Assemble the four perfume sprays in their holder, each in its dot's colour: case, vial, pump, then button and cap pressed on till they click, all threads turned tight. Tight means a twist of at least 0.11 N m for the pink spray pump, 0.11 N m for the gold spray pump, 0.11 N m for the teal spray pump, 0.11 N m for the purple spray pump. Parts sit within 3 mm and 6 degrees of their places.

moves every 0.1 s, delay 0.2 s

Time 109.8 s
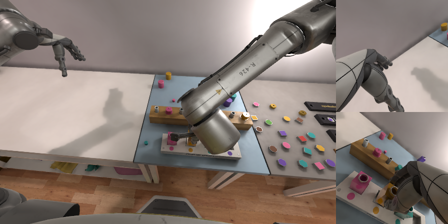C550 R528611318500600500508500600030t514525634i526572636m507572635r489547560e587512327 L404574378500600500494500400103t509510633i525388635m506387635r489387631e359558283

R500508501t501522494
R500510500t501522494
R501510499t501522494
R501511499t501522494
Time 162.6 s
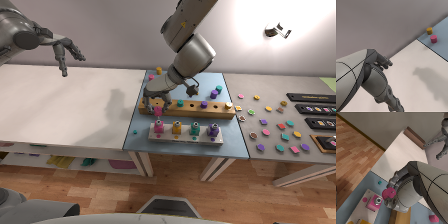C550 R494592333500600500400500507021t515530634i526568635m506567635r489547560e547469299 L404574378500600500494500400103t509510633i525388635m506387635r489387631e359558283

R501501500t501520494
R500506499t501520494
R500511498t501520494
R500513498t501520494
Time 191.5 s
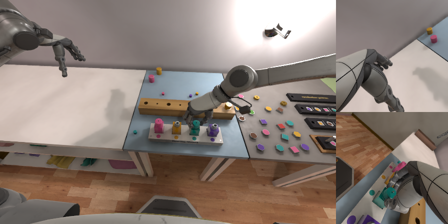C550 R533611331500600500400500494025t515528634i526569635m507569635r489547560e629524307 L404574378500600500494500400103t509510633i525388635m506387635r489387631e359558283

R501497499500488500500t499491500i500510500m500513500r500498505
R501497499500473500500i500509500r500497507
R500499500500455500500t499497500m500505500r500497507
R500500500500443500500r500499506
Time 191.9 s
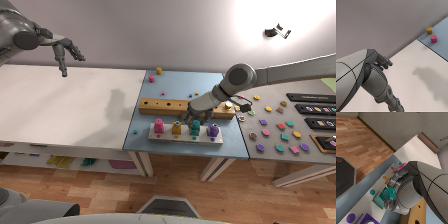C550 R533611331500600500401500486035t514523634i526575636m507576635r489546562e629526308 L404574378500600500494500400103t509510633i525388635m506387635r489387631e359558283

R499499500500439500500r500500504
R499499499500438499500t500501500e450505535
R500499498500438499500r500500501
R500499498500438499500r500500501
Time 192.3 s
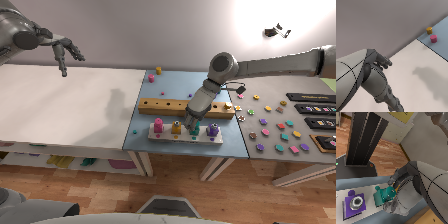C550 R533610331499600500435500424044t514520634i526580636m507581635r489544570e619534317 L404575378500600500494500400103t509510633i525388635m506387635r489387631e359558283

R500499499500438499500
R501499499501438499500e451489518
R501499499501438499500
R501499499501438499500
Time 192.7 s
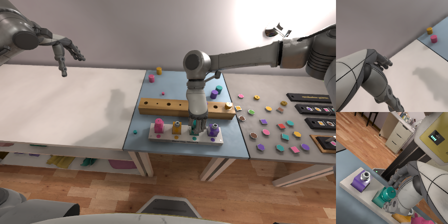C550 R533610331499600500516500401044t514520634i526580636m507581635r489544571e599533328 L404574378500600500494500400103t509510633i525388635m506387635r489387631e359558283

R501499499501438498500
R500499499501438499500e467468501
R500499499501438499500
R501498499501438499500e484468495
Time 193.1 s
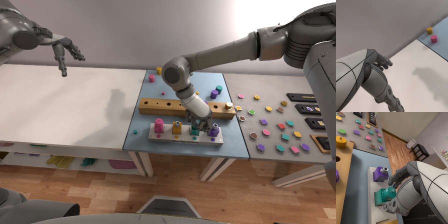C550 R533610331499600500586501449044t514520634i526580636m507581635r489544571e585527332 L404574378500600500494500400103t509510633i525388635m506387635r489387631e359558283

R501499499501438500500
R501498500501438500500
R501499499500439500500
R501499499500439500500
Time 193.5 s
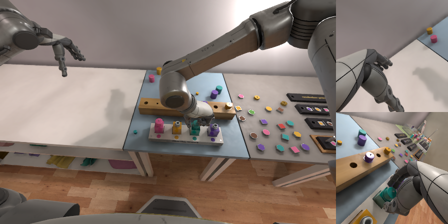C550 R533610331500600500594500534044t514520634i526580636m507581635r489544571e579515330 L404574378500600500494500400103t509510633i525388635m506387635r489387631e360558283

R501499499501439500500
R501499498501439501500
R501499498500439501500
R501499499500438501500e553484466
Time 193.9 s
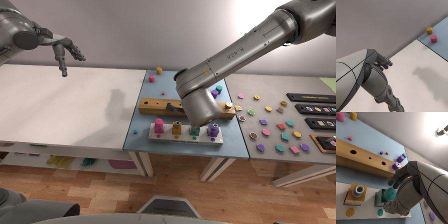C550 R533610332501600499535500594044t514520634i526580636m507581635r489544571e589507325 L404574378500600500494500400103t509510633i525388635m506387635r489387631e359558283

R502499499500438501500
R501498499500438501500e512467473
R500498499500439502500
R499497500500439502500
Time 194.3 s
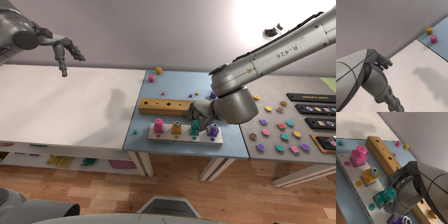C550 R532611331502600500450501587044t514520634i526580636m507581635r489544571e608500313 L404574378500600500494500400103t509510633i525388635m506387635r489387631e359558283

R500498501499439501500e431466507
R502498500499439500500e439485512
R504500499498439499500
R504499499499454500500
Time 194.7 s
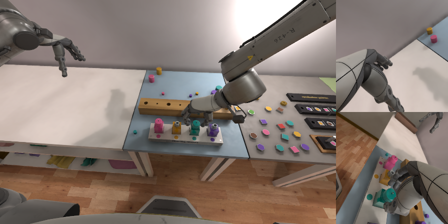C550 R532610332500600502401499517044t514520634i526580636m507581635r489544571e591484310 L404574378500600500494500400103t509510633i525388635m506387635r489387631e359558283

R502500499499478499500
hold
R500499499500500500500
hold
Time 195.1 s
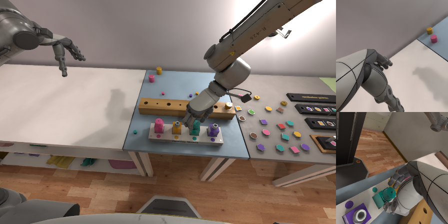C550 R533610331500600500410500455044t514520634i526580636m507581635r489544571e579484314 L404574378500600500494500400103t509510633i525388635m506387635r489387631e359558283

Ri500499500
R501499500t500503500i500496500m500496500
Rt501507500i500492500m500493500
R501499499500501500500t502510501i500490500m500490500
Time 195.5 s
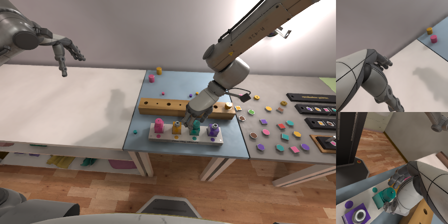C550 R533610331500600500411500455044t514520634i526580636m507581635r489544571e578484314 L404574378500600500494500400103t509510633i525388635m506387635r489387631e359558283

Rt502510501i500489500m500489500
R501499499500501500500t502510500i500494500m500489500
Rt500499500i499499500m500495500
R501500499500505500500t501506498i499495499m499498499
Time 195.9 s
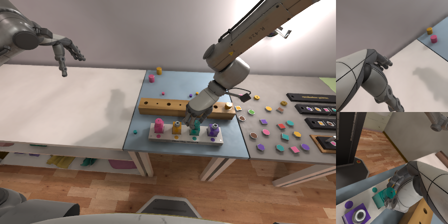C550 R533610331500600500410500456025t515529635i526570636m507570635r489544571e578484314 L404574378500600500494500400103t509510633i525388635m506387635r489387631e359558283

R501501499500512500500t501515495i498491497m499495496r500500497
R501500499500527500500t503524492i498488496m499492495
R501500499501545500500t502523493i498488496m500491496r500500497
R500500499501558501500t502522493r500500497
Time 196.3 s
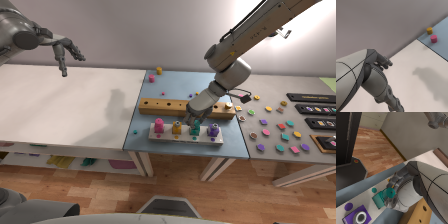C550 R533610331500600500407500463022t515529634i526569636m507568635r489544571e580484313 L404574378500600500494500400103t509510633i525388635m506387635r489387631e359558283

R500500499500562501500t502522493r500500497
R501501498500561501500t502522493r500500497e573545496
R502501498500560500500t502522493r500501497
R503500498500561500500t502522493r500501497e529553516
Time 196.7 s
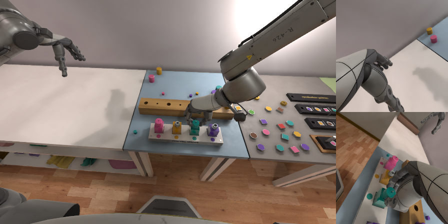C550 R532610332500600500406500535021t515531634i526568636m507568635r489544566e596486310 L404574378500600500494500400103t509510633i525388635m506387635r489387631e359558283

R501500499500561500500t501522493r500501497
R498499499501562500500t501522493r500501497e461527536
R498500499501563500500t501522493
R499500499501562500500t501522493r500501498e445521532
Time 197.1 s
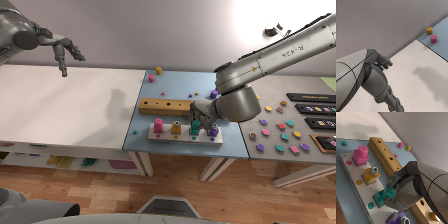C550 R533610331500600499465501594021t515531634i526568636m507568635r489545563e609504315 L403574378500600500494500400103t509510633i525388635m506387635r489387631e359558283

R500500499501562499500t501522493r500501499
R500500499501562499500t501522493
R499500499500563499500t501522493e470526516
R499500499500562500500t501522493e474512509
